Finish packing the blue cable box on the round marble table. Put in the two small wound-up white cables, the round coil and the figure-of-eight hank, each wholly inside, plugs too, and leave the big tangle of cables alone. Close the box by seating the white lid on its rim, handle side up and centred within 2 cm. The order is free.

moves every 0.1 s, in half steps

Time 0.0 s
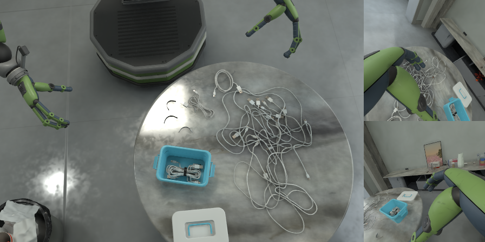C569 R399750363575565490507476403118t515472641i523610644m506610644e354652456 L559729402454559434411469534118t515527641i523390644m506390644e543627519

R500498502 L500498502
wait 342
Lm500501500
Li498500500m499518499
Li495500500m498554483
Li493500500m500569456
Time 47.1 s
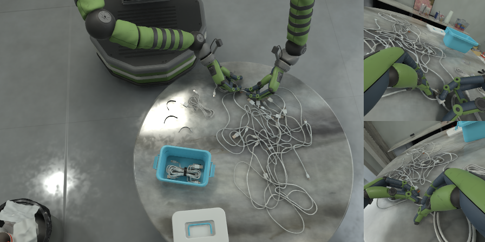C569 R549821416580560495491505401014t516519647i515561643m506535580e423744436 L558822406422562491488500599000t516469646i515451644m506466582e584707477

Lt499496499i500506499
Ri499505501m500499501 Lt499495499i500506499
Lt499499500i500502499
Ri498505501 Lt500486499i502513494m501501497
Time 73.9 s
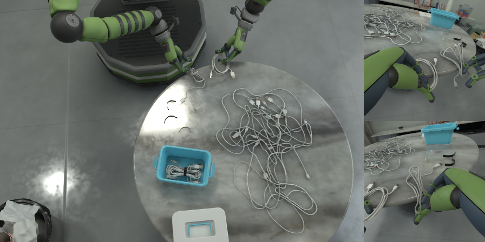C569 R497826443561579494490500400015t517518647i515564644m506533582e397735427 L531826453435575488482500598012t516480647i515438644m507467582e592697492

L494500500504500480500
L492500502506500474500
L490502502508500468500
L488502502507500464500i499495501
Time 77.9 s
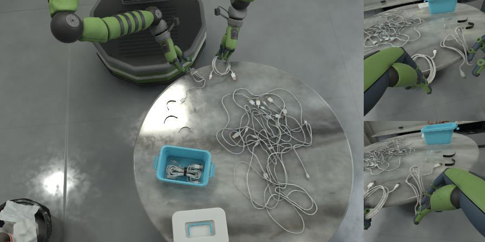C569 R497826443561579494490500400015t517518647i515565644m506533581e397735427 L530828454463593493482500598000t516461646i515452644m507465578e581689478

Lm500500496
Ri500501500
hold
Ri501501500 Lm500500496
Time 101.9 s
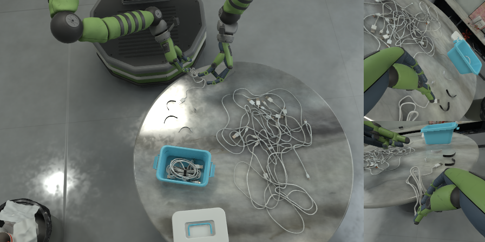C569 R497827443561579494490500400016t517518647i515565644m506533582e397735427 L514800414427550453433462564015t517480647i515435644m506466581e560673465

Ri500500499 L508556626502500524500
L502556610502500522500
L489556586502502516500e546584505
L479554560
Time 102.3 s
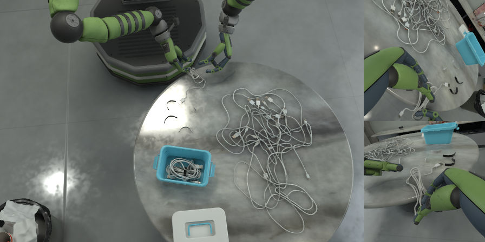C569 R497827443561579494490500400015t517518647i515564643m506533582e397735427 L513809431422542454437454563015t517480647i515435644m506466581e572686468

L473548536
Ri500501501 L476538520500500502500
L484524510
hold
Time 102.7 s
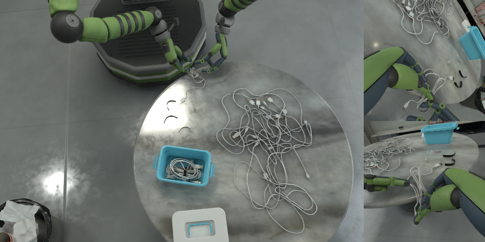C569 R497827443561579494490500400016t517518647i515565644m506533582e397735427 L510815434421541454438453563015t517480647i515435644m506466581e573696466

hold
hold
hold
hold
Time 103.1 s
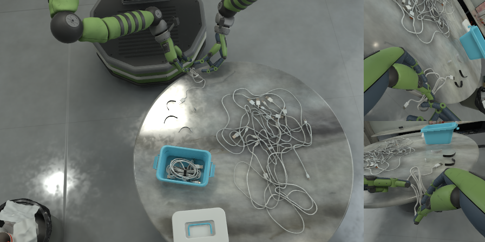C569 R497827443561579494490500400016t517518647i515565644m506533582e397735427 L510815434422541454438453563015t517480647i515435644m506466581e573697466

hold
L498498500m501500500
L496498500
Ri501500500
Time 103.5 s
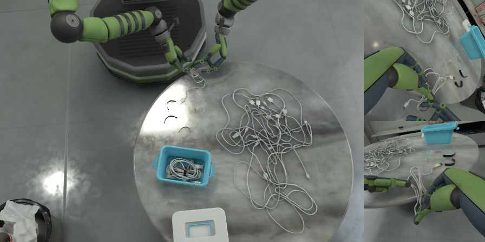C569 R497827443561579494490500400016t517518647i515565644m506533582e397735427 L510815434422541454438453563014t517480647i515435644m506466581e573697466

Lm500500501
hold
hold
Ri499500500
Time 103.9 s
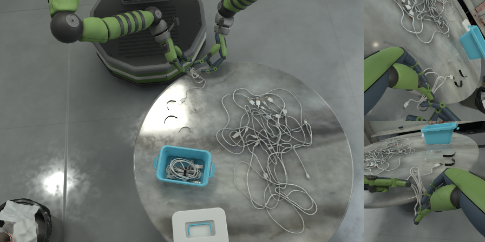C569 R497827443561579494490500400015t517518647i516564644m506533582e397735427 L509815434422541454438453563014t517480647i515435644m506466581e573697465

hold
hold
hold
hold
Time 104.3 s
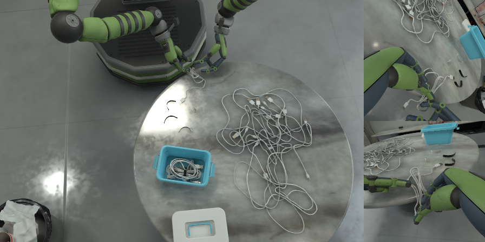C569 R497827443561579494490500400015t517518647i515564644m506533582e397735427 L509815434422541454438453563014t517480647i515435644m506466581e573697465

hold
hold
hold
hold
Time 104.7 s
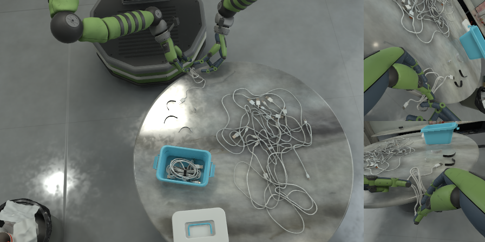C569 R497827443561579494490500400015t517518647i515564644m506533582e397735427 L509815434422541454438453563014t517480647i515435644m506466581e573697465

hold
hold
hold
hold
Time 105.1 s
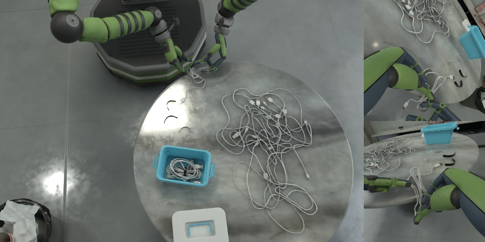C569 R497827443561579494490500400015t517518647i515564644m506533582e397735427 L509815434422541454438453563014t517480647i515435644m506466581e573697465

hold
Lt498503498
hold
Lt499504498
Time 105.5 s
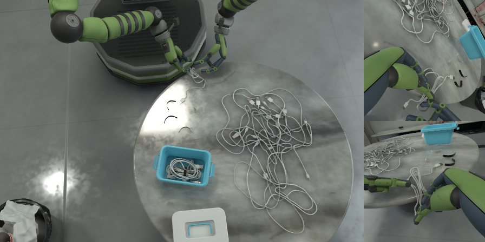C569 R497827443561579494490500400015t517518647i515564644m506533582e397735427 L509815434422541454438453563012t517478647i515435644m506466581e573697465

Ri500501501 Lt499505498m499500501
hold
hold
Lm500500501
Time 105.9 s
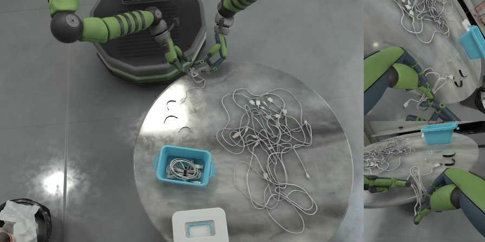C569 R497827443561579494490500400016t517518647i515565644m506533582e397735427 L509815434422541454438453563012t517478647i515435644m505466582e573697465

hold
hold
hold
Ri500500499
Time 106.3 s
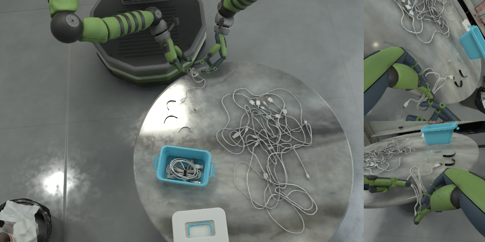C569 R497827443561579494490500400016t517518647i515565644m506533582e397735427 L509815434422541454438453563012t517478647i515435644m506466582e573697465

hold
hold
Lt498506499
hold
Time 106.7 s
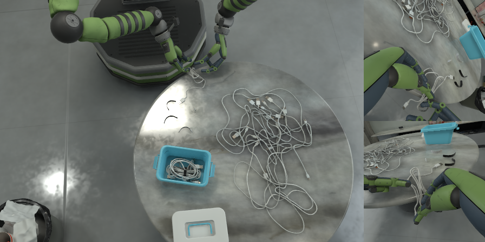C569 R497827443561579494490500400015t517518647i515564643m506533582e397735427 L509815434422541454438453563013t517479647i515435644m506466582e573697465

hold
hold
Lt499503499
hold
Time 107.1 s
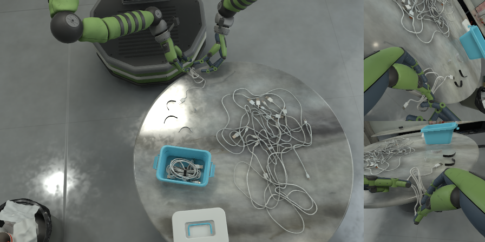C569 R497827443561579494490500400015t517518647i515564643m506533582e397735427 L509815434422541454438453563015t516480647i515435644m506466582e573697465

hold
hold
Ri500500501
hold
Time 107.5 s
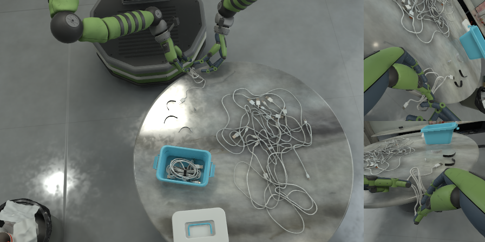C569 R497827443561579494490500400015t517518647i515564644m506533582e397735427 L509815434422541454438453563015t516480647i515435644m506466582e573697465

Lm501500500
hold
Ri500501500
hold
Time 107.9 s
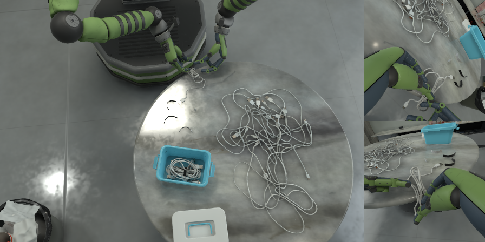C569 R497827443561579494490500400015t517518647i515564644m506533582e397735427 L509815434422541454438453563015t517480647i515435644m506466582e573697465

hold
hold
hold
hold
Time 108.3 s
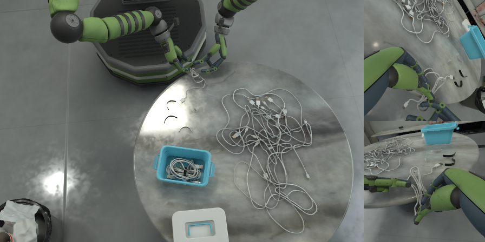C569 R497827443561579494490500400015t517518647i515565644m506533582e397735427 L509815434422541454438453563015t517480647i515435644m506466582e573697465

Ri499500500
hold
Ri500500499
Lm500500501
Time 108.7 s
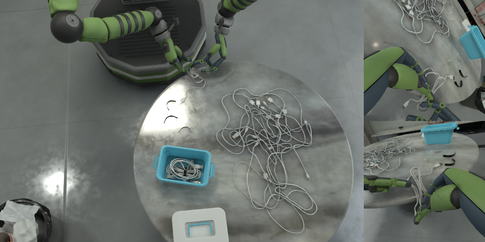C569 R497827443561579494490500400015t517518647i515564644m506533582e397735427 L509815434422541454438453563015t517480647i515435644m506466582e573697465

hold
Ri500501500 L498498500t499503498
L490502494
L480506486
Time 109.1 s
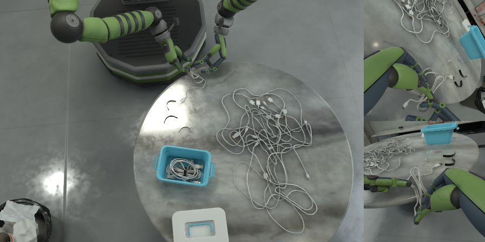C569 R497827443561579494490500400015t517518647i515564643m506533582e397735427 L509815434422541454438453563012t517478647i515435644m506466582e573697465

L474512480
Ri500501501 L470514478
L470514476
L470512476
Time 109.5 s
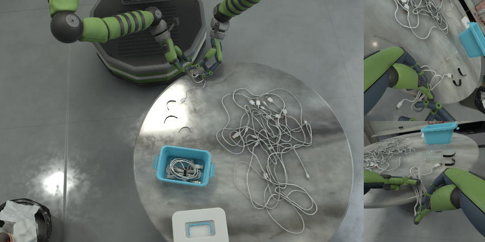C569 R497827443561579494490500400015t517518647i515565644m506533581e397735427 L504818430421541454438453563012t517478647i515435644m506466582e570700462

L470512478
L470512480
L478508486
Lt498505499
